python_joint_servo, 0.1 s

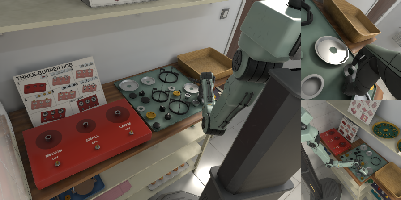R joints 18 10 91 -17 -68 28, 611 -210 7, 0 0 -100, 72 -70 0, 24, tips 23 26 129, 22 85 131, 8 52 80, -13 49 72. Torso joints 739. Base. Camera -385 467 909, 72 -23 -65, -22 -97 9
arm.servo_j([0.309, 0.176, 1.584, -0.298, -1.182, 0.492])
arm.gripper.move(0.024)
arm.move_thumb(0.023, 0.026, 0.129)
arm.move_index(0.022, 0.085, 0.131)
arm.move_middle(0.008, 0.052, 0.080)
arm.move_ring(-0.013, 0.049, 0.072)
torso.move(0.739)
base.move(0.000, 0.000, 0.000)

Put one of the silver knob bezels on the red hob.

arm.servo_j([0.304, 0.172, 1.648, -0.289, -1.238, 0.469])
arm.gripper.move(0.008)
arm.move_thumb(0.023, 0.033, 0.127)
arm.move_index(0.023, 0.078, 0.129)
arm.move_middle(0.008, 0.052, 0.077)
arm.move_ring(-0.013, 0.050, 0.069)
